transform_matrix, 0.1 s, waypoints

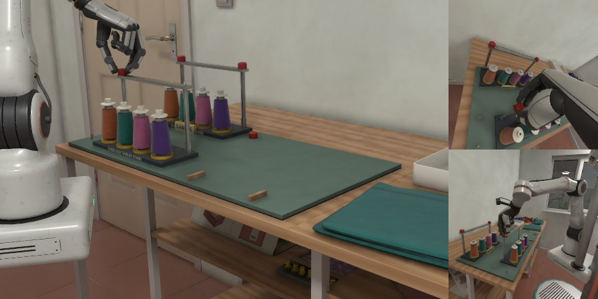R 267 551 225, 0 1 -100, 100 -4 0, 18, tips 19 46 176, 34 86 178, 9 85 177, -14 61 79, -31 59 72. Base. Camera 281 -1173 466, 15 95 -28, 99 -16 -3
matrix: 0.036 0.999 0.001 0.267 0.999 -0.036 0.014 0.551 0.014 0.000 -1.000 0.225; gripper: 0.018; thumb: 0.019 0.046 0.176; index: 0.034 0.086 0.178; middle: 0.009 0.085 0.177; ring: -0.014 0.061 0.079; little: -0.031 0.059 0.072
base: 0.000 0.000 0.000

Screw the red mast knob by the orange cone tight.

matrix: 0.400 0.917 0.002 0.267 0.917 -0.400 -0.005 0.552 -0.004 0.004 -1.000 0.224; gripper: 0.004; thumb: 0.023 0.053 0.174; index: 0.033 0.082 0.176; middle: 0.009 0.084 0.177; ring: -0.014 0.062 0.079; little: -0.030 0.059 0.072
